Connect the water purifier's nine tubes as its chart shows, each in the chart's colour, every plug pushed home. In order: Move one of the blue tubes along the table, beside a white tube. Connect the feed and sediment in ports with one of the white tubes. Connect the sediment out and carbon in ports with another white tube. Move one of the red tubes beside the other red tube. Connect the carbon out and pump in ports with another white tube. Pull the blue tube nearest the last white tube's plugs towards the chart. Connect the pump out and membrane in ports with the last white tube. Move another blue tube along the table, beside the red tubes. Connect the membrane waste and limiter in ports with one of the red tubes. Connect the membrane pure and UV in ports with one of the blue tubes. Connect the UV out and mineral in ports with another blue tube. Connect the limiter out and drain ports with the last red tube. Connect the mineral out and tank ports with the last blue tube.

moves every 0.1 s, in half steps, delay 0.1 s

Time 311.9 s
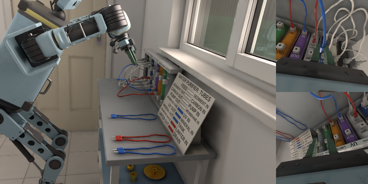C520 R500569561548587485530500595028e475510494 L504584605547588513474500597013e434521660

R481516442500554500500 L521508490500504500500
R482516444500554500500 L521508490
R482518444500554500500 L521508492500504500500
R479518443500554500500 L519508494
R479516443500554500500 L519506494502502500500
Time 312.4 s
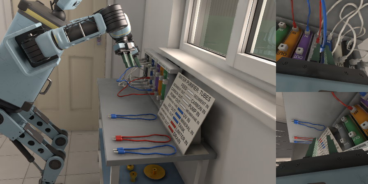C520 R494573546535587464573500569028e475510491 L509586603547588511477500597013e437522657

R479516443500552500500e502500477 L519506494502504500500
R479516443500552500500e494482479 L519508494
R482514444500554500500e493482475 L520508498500502500500
R480514447500554500500e499494470 L518506499500504500500
R480516449500550500500e502504465 L516508499
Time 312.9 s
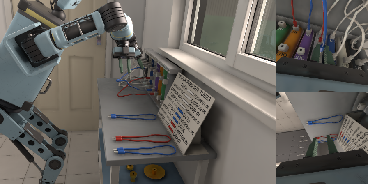C520 R489578530513587451597500525028e475509485 L514588602547588511480499598013e440523654

R484514454500544500500 L516506497500502500500
R490512467500532500500 L512504498500502500500
R494508481500520500500 L508502499
R496506491500510500500
hold
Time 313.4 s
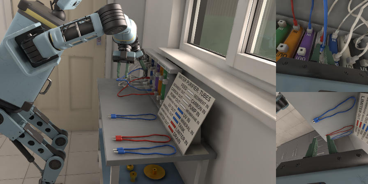C520 R485581521497586450600500494028e475510477 L518589601547588510482499598013e442525652

hold
L509498503
L515496503
L519498505
L521500504
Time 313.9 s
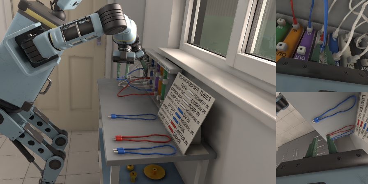C520 R485581521497587450600500494028e476510477 L520589601547588510482499598013e442525651

L515500503
hold
hold
hold
hold
L513500504
